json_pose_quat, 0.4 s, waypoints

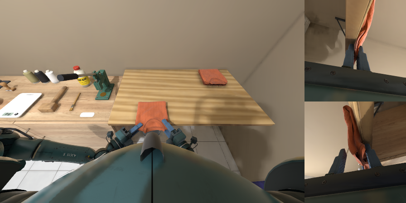R 360 -60 812, 86 51 -7, -8 0 -100, 44. L 360 63 795, 71 -71 -6, 6 -1 100, 8. Base. Head 0 49. Camera 107 0 1278, 66 0 -75, 0 -100 0
{"right": {"position": [0.360, -0.060, 0.812], "rotation": [0.601, -0.626, 0.375, -0.325], "gripper": 0.044}, "left": {"position": [0.360, 0.063, 0.795], "rotation": [0.640, 0.666, 0.290, 0.251], "gripper": 0.008}, "base": [0.000, 0.000, 0.000], "head": [-0.001, 0.851]}

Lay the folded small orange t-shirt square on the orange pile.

{"right": {"position": [0.359, -0.060, 0.805], "gripper": 0.022}, "left": {"rotation": [0.639, 0.667, 0.291, 0.250], "gripper": 0.007}}
